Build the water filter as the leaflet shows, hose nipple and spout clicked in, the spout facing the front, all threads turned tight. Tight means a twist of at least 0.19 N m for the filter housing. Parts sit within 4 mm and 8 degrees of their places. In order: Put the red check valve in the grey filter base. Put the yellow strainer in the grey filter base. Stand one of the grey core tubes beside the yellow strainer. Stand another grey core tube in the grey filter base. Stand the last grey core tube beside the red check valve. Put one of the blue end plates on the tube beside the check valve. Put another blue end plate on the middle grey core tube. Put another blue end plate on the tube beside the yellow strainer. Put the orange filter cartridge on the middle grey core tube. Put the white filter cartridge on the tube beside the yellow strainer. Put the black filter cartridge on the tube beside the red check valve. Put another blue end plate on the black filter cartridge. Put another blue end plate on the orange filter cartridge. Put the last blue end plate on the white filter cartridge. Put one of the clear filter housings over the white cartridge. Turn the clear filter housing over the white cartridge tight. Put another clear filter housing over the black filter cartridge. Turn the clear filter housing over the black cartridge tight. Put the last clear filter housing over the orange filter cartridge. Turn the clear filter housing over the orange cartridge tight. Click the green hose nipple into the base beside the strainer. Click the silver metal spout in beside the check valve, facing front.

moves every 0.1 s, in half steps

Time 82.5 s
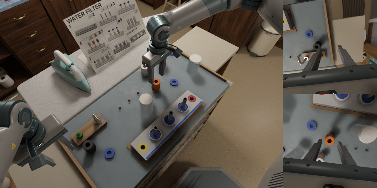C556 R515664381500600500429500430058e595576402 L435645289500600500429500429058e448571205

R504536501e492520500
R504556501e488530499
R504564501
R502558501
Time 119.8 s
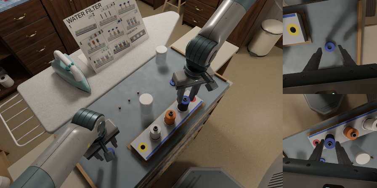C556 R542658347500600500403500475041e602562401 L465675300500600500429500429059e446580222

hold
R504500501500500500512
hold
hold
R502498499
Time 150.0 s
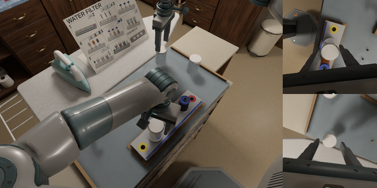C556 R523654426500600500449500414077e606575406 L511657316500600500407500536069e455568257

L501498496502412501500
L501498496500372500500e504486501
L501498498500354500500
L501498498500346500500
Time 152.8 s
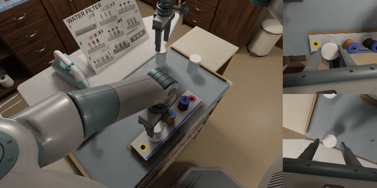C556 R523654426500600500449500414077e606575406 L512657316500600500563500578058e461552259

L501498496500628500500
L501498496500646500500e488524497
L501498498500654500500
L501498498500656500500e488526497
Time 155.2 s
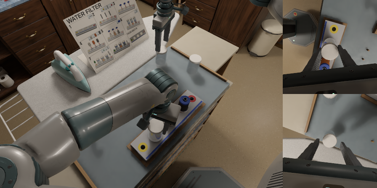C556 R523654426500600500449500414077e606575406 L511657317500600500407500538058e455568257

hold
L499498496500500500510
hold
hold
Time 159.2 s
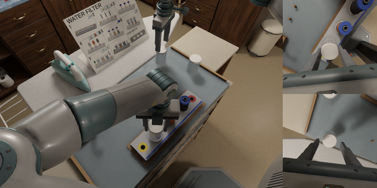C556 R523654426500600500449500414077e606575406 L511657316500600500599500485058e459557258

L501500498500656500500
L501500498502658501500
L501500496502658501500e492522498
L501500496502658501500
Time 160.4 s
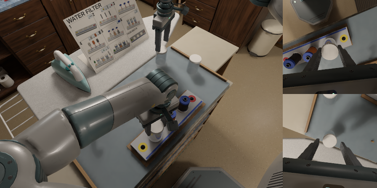C556 R523654426500600500449500414077e606575406 L511658316500600500410500457058e456565257

L501500496500656500500
L501500496500652500500e496514499
L501498496500614500500
L501498496500568500500
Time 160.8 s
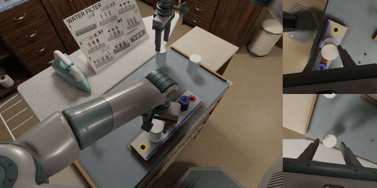C556 R523654426500600500449500414077e606575406 L511658317500600500403500525058e455567257

L501498496500530500500
hold
hold
hold
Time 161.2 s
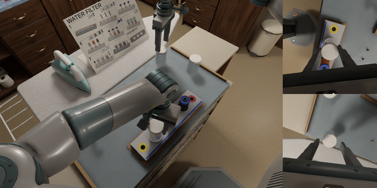C556 R523654426500600500449500414077e606575406 L511658317500600500407500538058e455568257

L501498496500500500510
hold
hold
hold
L501498498500494500500
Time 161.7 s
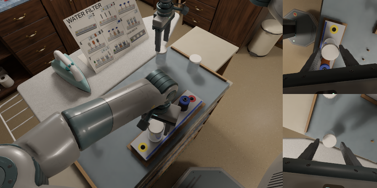C556 R523654426500600500449500414077e606575406 L511658316500600500407500538068e455568257

L501498498500458500500
L501498498500412500500e500496500
L501498498500374500500
L501498498500354500500e502488501
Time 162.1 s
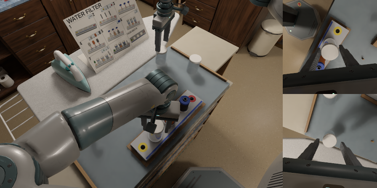C556 R523654426500600500449500414077e606575406 L511658316500600500400500503068e455567257

L501500498500348500500
L501500498500346500500e505486504
L503500497500344500500
L502498499500344500500e504482501
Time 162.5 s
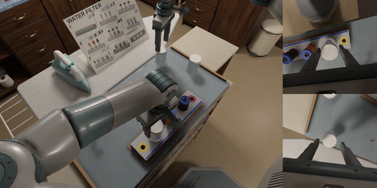C556 R523654426500600500449500414077e606575406 L511658316500600500430500428068e456565258

L501498498500344500500
L501498498500344500500
L501498498502344501500e504486501
L501498498502344501500
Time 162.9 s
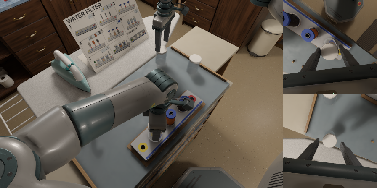C556 R523654426500600500449500414077e606575406 L511658316500600500507500400068e457562258

L501498498502346501500e506482502
L501498496500346500500
L501498498500344500500e506484502
L501498498500344500500
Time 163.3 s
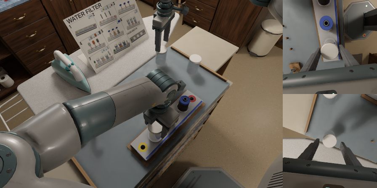C556 R523654426500600500449500414077e606575406 L511658316500600500579500439068e458559258

L501500498500344500500e509482505
L502498499500344500500
L502498499502344501500
L501498496500344500500e509480505
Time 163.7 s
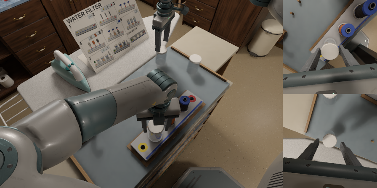C556 R523654426500600500449500414077e606575406 L511658316500600500598500519068e459556259

L501498496502346501500
L501498498500350500500
L501500498500386500500
L501498498500432500486e507492504
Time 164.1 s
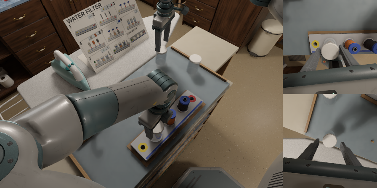C556 R523654426500600500449500414077e606575406 L511658316500600500562500579068e460553259

L501498498
hold
hold
L501498496500504500500
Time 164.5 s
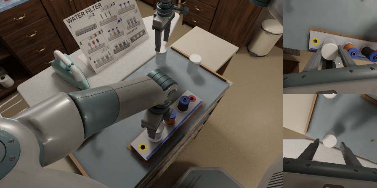C556 R523654426500600500449500414077e606575406 L511658316500600500544500590059e461552259

L501498496500542500500
L501498496500588500500
L501498496500628500500e490522499
L501498496500646500500
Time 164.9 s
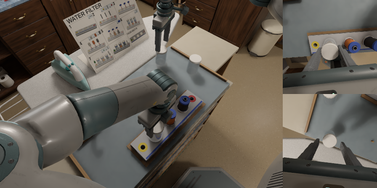C556 R523654426500600500449500414077e606575406 L511658316500600500573500568059e460554259

L501498496500654500500
L501498496500656500500e490524497
L501498496500656500500
L501498496500656500500e492520498
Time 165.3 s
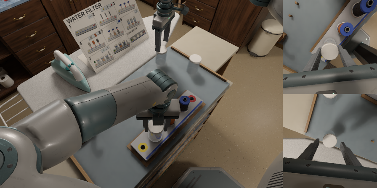C556 R523654426500600500449500414077e606575406 L511658316500600500600500502059e459557259

L501498496500658500500
L501498496500658500500e492524500
L501498496500658500500
L501498496500656500500e492520498
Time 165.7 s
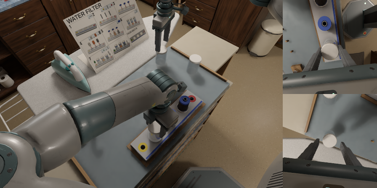C556 R523654426500600500449500414077e606575406 L511658316500600500560500420059e457561258

L501498496500656500500
L501498496500656500500e494518498
L501498496500658500500
L501498496500658500500e494518498
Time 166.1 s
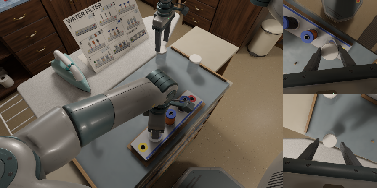C556 R523654426500600500449500414077e606575406 L511658316500600500490500401059e456563258

L501498496500658500500
L501498496500658500500e494516498
L501498496500656500500
L501498496500656500500e496514499
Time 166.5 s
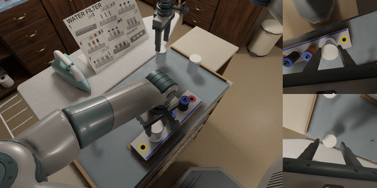C556 R523654426500600500449500414077e606575406 L511658316500600500418500442059e455566257

L501498496500652500500
L501498496500616500500
hold
L501498496500532500500
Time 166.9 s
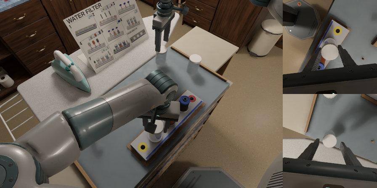C556 R523654426500600500449500414077e606575406 L511658316500600500401500512059e455568257

hold
hold
hold
L501498498500506500511
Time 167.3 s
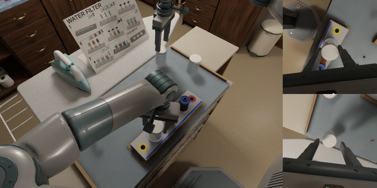C556 R523654426500600500449500414077e606575406 L511658316500600500402500518059e455568257

hold
hold
hold
L501496498
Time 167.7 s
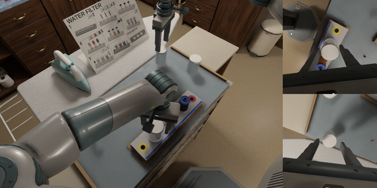C556 R523654426500600500449500414077e606575406 L511658316500600500402500520070e455568257

L501482498
L501460498
L501430498e508456488
L494408498500496500500e508442477
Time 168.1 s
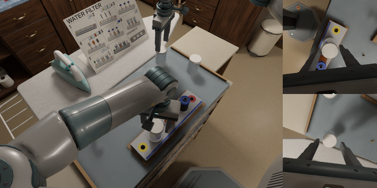C556 R523654426500600500449500414077e606575406 L511654316500600500402500521070e455565256

L463406498500486500500
L427420500500474500473
L392448501500466500500
L371470501500462500500
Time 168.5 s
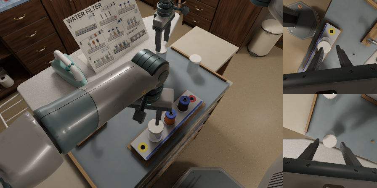C556 R523654426500600500449500414077e606575406 L503641317500600500401500510043e454558248

L363490501500460500500e479514436
L361502500500460500500
L361510500499460502500
L361516500499462502500
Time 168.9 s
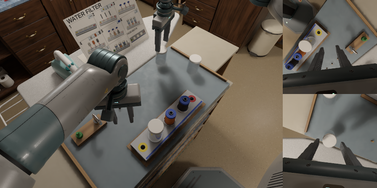C556 R523654426500600500449500414077e606575406 L481640317501600500401501488043e451561237

L361522500499462502500
L363530501499460502500e489530480
L364536503501460502500e491530489
L366544502501460502500e492532498
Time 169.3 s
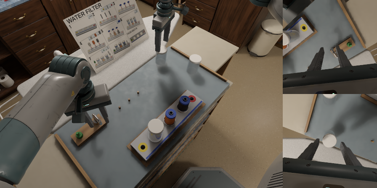C556 R523654426500600500449500414077e606575406 L459645317501600500405501468043e449566233

L370552503501460502500
L379564501501460502500
L398572500499462502500
L421574501499462502500
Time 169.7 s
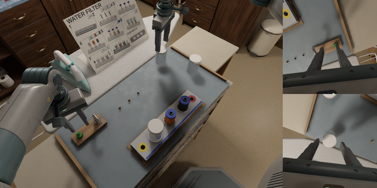C556 R523654426500600500449500414077e606575406 L439654317501600500415501448043e448572233

L448566502501462502500
L473552501501462502500
L490532499501470502500
hold
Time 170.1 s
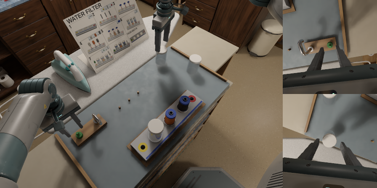C556 R523654426500600500449500414077e606575406 L433663317501600500425500434043e447577235

hold
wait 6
L502496501
hold
hold
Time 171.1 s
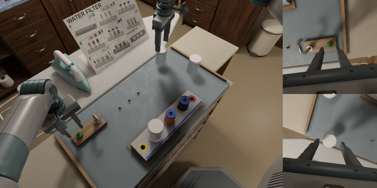C556 R523654426500600500449500414077e606575406 L432664318500600500429500430043e447577235

R502516499
R502534499 L502498499
R504552499
R504558499
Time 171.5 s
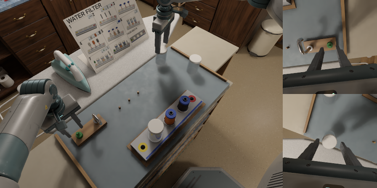C556 R523658426500600500449500414077e606578406 L432664318500600500429500430043e447577235

R502552499
R502542499
R502526499
R502514499
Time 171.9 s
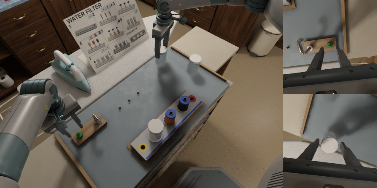C556 R523666426500600500449500414077e605582406 L432664318500600500429500430043e447577235

hold
hold
hold
R502498499500500500477
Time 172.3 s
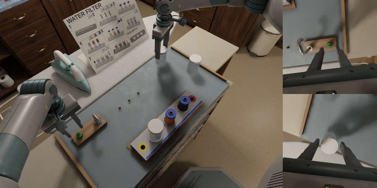C556 R523667426500600500449500414077e605582406 L432664318500600500429500430043e447577235

hold
hold
hold
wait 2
R503480490500490500500
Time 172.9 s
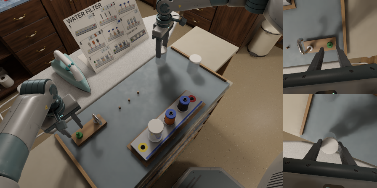C556 R523667426500600500449500414059e605582406 L432664318500600500429500430043e447577235

R506462479500480500500
R510444455500470500500e513464499
R518434428500464500500
R525428405500460500500
